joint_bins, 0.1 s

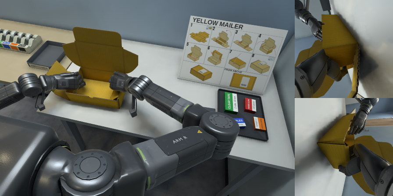R joints 75 52 -91 108 58 -21 -39, 529 -104 52, 71 9 -70, -7 100 6, 32, tips 17 27 124, 21 78 126, 4 70 125, -12 68 121, -28 69 109. L joints 29 40 -43 115 28 -38 -50, 522 106 38, 86 5 -51, -6 100 0, 0, tips 18 -38 107, 19 -51 109, 6 -45 63, -10 -43 56, -22 -42 51. Torso joints 254. Base. Camera -53 -335 712, 63 12 -77, 22 -97 3

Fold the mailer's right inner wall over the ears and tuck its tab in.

128 128 128 128 128 128 128 85 127 129 128 128 127 128 128 128 128 128 129 128 128 128 128 128 128 128 128 128 128 128 1 128 128 128 128 128 128 128 128 128 128 128 128 128 128 128 128 128 128 128
